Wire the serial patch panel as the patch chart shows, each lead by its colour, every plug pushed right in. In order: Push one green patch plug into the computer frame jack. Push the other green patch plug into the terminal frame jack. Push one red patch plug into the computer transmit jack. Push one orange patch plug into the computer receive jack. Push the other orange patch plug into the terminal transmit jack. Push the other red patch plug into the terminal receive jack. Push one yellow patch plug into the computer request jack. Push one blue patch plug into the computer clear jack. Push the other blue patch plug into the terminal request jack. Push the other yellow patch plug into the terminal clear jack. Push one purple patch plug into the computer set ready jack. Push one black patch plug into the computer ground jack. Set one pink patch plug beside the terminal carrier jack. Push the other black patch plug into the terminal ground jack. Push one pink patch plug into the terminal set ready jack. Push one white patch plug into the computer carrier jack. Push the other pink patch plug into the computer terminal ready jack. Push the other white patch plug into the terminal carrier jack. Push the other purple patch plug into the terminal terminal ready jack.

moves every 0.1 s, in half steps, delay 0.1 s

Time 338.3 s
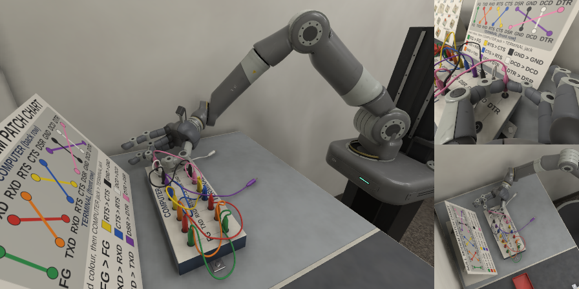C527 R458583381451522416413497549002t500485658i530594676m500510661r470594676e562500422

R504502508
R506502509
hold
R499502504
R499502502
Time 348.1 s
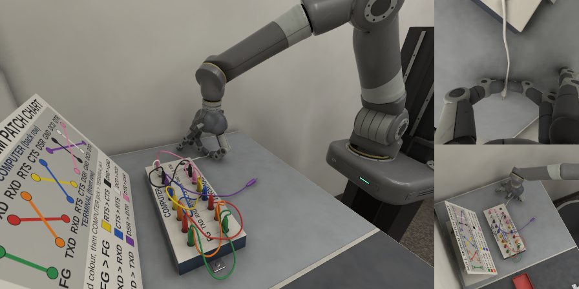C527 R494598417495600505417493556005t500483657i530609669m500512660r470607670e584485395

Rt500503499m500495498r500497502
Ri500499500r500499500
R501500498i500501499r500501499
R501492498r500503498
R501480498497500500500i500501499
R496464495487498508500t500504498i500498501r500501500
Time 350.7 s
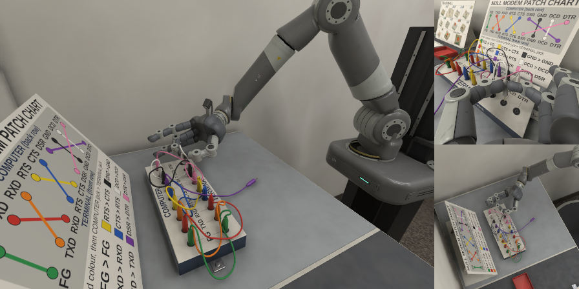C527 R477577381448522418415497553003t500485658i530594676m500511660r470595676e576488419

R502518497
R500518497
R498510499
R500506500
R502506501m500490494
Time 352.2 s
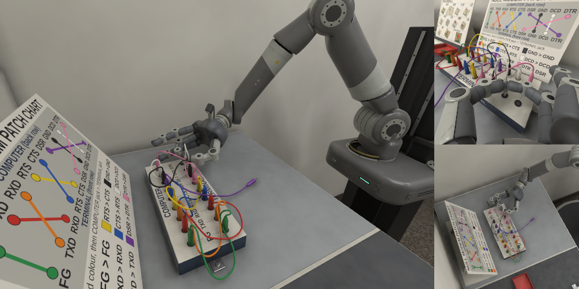C527 R479581382448522418415497553003t500484658i530594676m500511660r470595676e574489420

hold
hold
hold
Rt500505497m500492496r500499500
Rt500506496i500502499m500491495r500501499
Rt500509495i500504499m500486492r500503498
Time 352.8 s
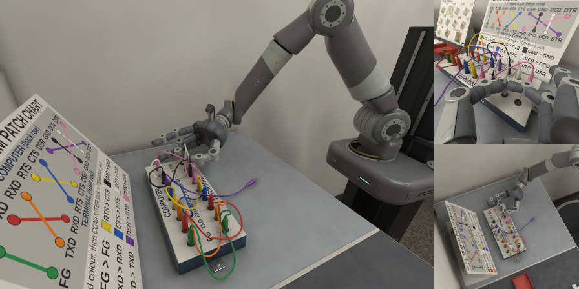C527 R479581383448522418415497553003t500484658i530594676m500511660r470595676e574489420

Rt500511493i500502499m500483489r500502499
hold
Ri500498501r500499501
R500502500i500498501r500498501
hold
R500506500t500513492m500480488
R500510500t500515491m500477485
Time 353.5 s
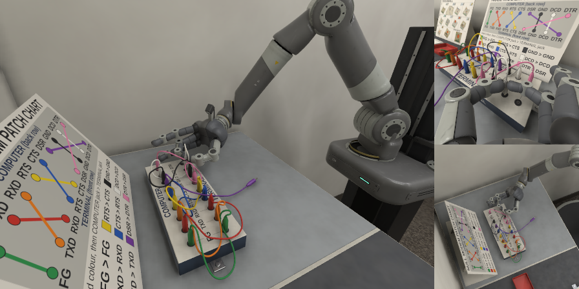C527 R479581383448522418415497553003t500484658i530595676m500511660r470595676e574489420

R499512502t500517489m500474482
R502514501t500520486m500471478
R502518501t500522485m500468475
R500522500t500523483m500466473
R500522500
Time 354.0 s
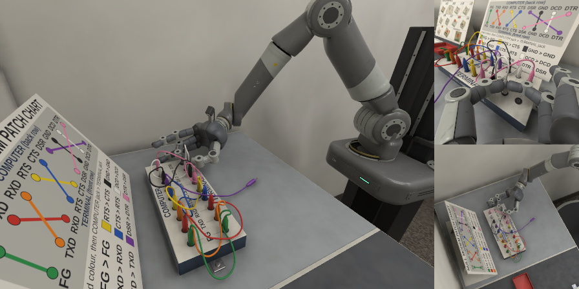C527 R479583383448522418415497553003t500485658i530595676m500511660r470595676e572491421

R500524503
R499526502t500522484
R499528502
R502528501
R503526500
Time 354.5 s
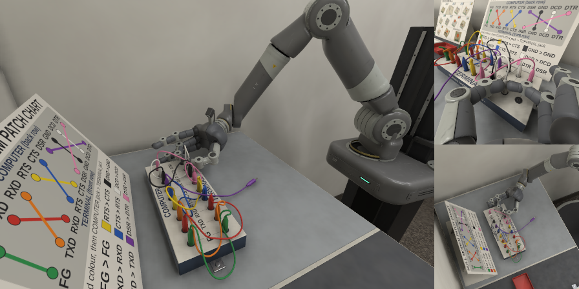C527 R478584383447520417415497553002t500485659i530595676m500510660r470595676e571491421

hold
R502526501
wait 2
R502520501t500515490m500476484
R502514501t500504498m500493497
R502510501t500499500m500501500
R502504501t500497500m500502500
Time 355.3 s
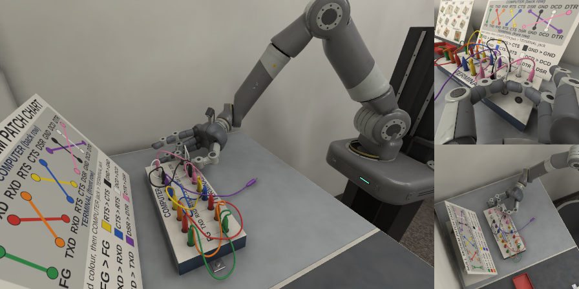C527 R479584383447521418415497553003t500484659i530595676m500510661r470595676e572491421

Rt500496500m500504500
R500496500t500494500i500504498m500507500r500504498
R505488506i500515492r500515492
R515482513501500498500t500498499i500517491r500520489
R525480516512500494500t500500499i500516490r500520488
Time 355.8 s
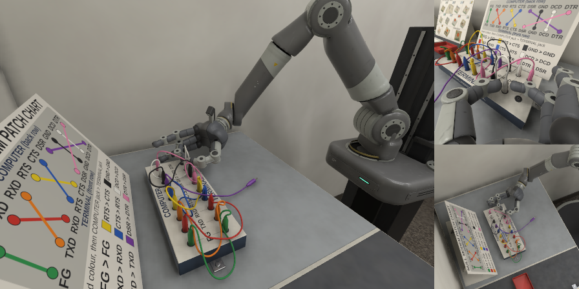C527 R479583383448522418415497553014t500479659i530599674m500516661r470599674e573490421

R530482517524500488500t500501499i500516489r500515489
R531484512533500482500i500513490r500511491
R526490509541500478500t500501500
R524492505546500474500i500504497
R524492505549500474500i500503497r500502498
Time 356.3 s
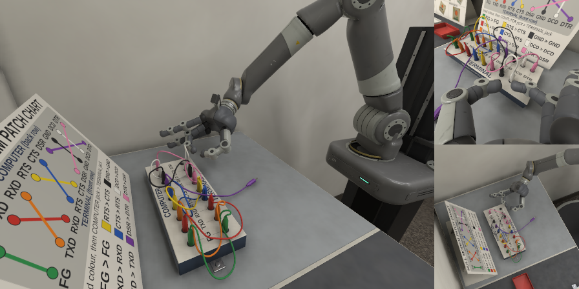C527 R487579388453552428415496552015t500479658i530622660m500518661r470623658e589479416

R522494506549502474500
R519494504548502475500
R522496501546502474500
R522498501547504473500
R522498501549504474500
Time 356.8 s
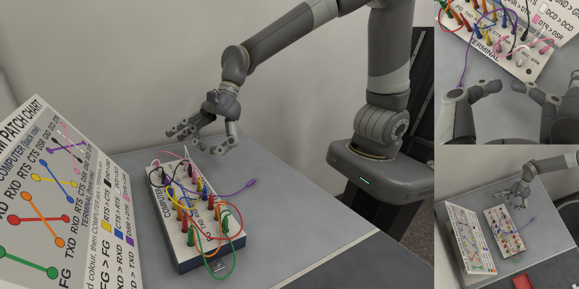C527 R494579390470586460415494552015t500480658i530625657m500518661r470624657e602474410

R524498500550504472500
R530498500548504471500
R537498497546506471500t500499500m500501499
R565500493533512479500
R598500485514518491500
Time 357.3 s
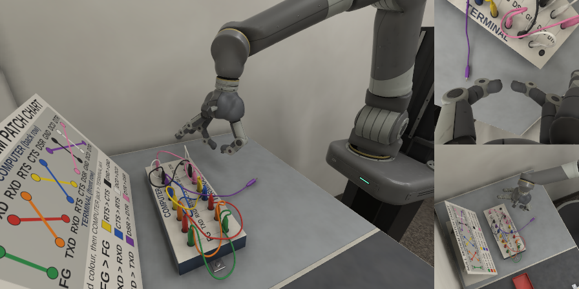C527 R503578390492600501416492554016t500480658i530625656m500519660r470624657e602476399

R612504472505520496500m500501500
R602514458501520498500
R560526452500516497500
R518532461500510497500
R498526476
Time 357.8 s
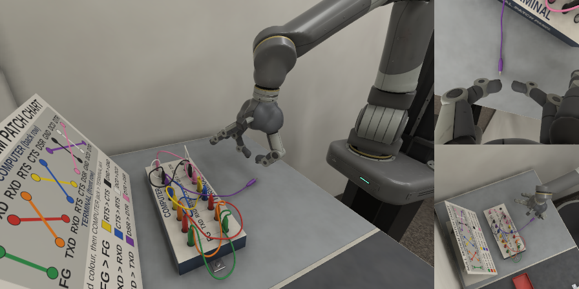C527 R526581381494600505427492568017t500479658i530625657m500519660r470624657e616471404

hold
R500500500
hold
hold
hold
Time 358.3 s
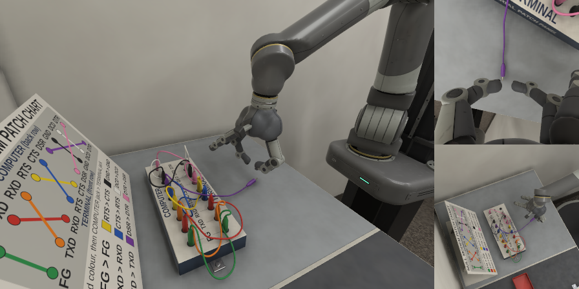C527 R525584379495600506428492569017t500479658i530625657m500519660r470624657e614472401

R498518493
R492538487500498500500
R491554486
R493558490500498500500
R496546495
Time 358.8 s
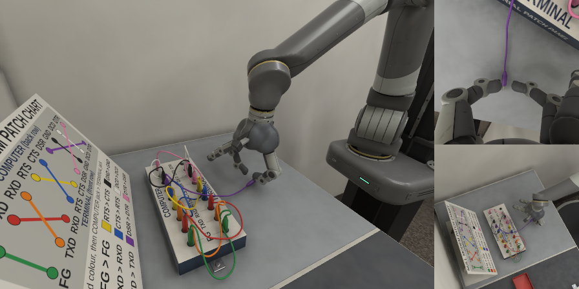C527 R524593377495600506427493568017t500479658i530625657m500519660r470624657e610473397

R498528499
R500512500
R500502500
Rt500499501
Rt500503501m500496500
Rt500504501m500495500
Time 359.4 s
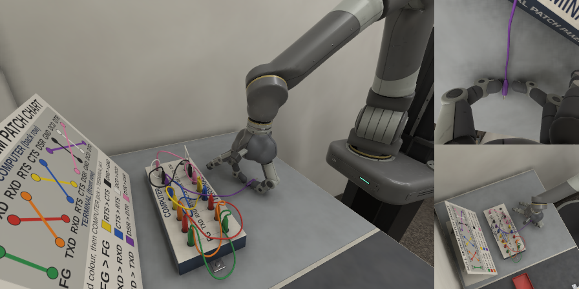C527 R524598376495600505426493567017t500479657i530625657m500519660r470624657e607475394

hold
Rt500504500m500495500
Rt500504500m500495500
Rm500495500
Rt500499500m500499500
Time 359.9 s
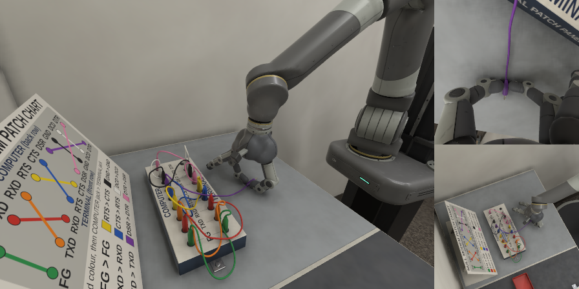C527 R524598376495600505426493567007t500483658i530625656m500513660r470624657e607475394

Rt500500499i500498502m500497498r500499502
Rt500501499i500493506m500496497r500495504
Rt500503499m500495497r500494505
Ri500493506m500496498r500492506
Ri500493505r500494505
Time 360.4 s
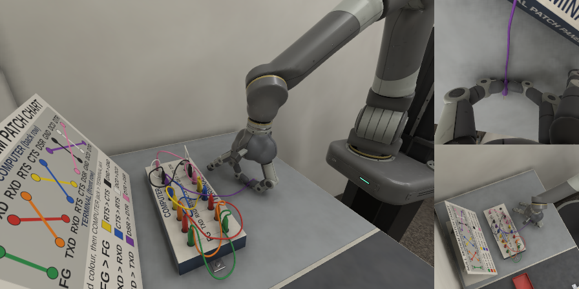C527 R524598376495600505426493567005t500483657i530622660m500512659r470622659e607475394

Ri500494504r500495504
Rr500495504
Ri500497502r500495503
hold
hold
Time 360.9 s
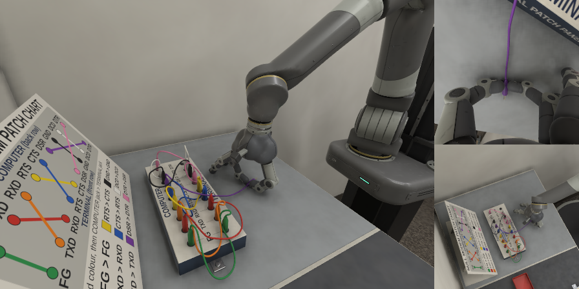C527 R524598376495600506426493567004t500484657i530612667m500511659r470612667e607475394

R500490500r500501500
R499476502i500502499r500503499
R499450504500498500500i500503498r500503498
R499424509500494500500m500496499r500502498
R495402514500492500500
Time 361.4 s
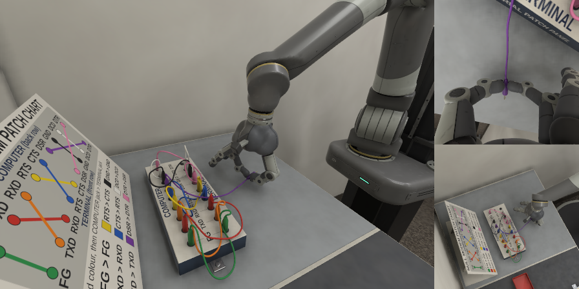C527 R524590377495600505426492566004t500484657i530613666m500511659r470613666e609474397

R493390517501488498500
R490386520501486498500
R489386522501484498500
R484386523501484498500t500503499i500501499m500495498r500501500
R472396524500486500500
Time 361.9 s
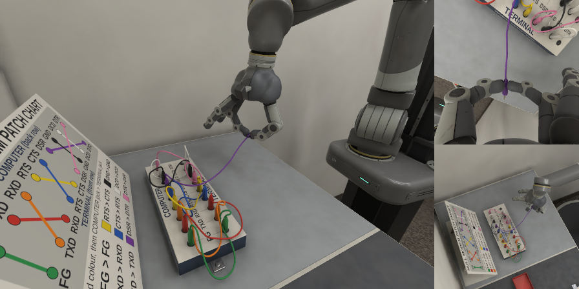C527 R521559382494600505418492556004t500484657i530614665m500511660r470614665e618470406

R446442533493486502500
R421492537485488507500
R420524531471492516500
R436534520458496524500
R449532515453500527500
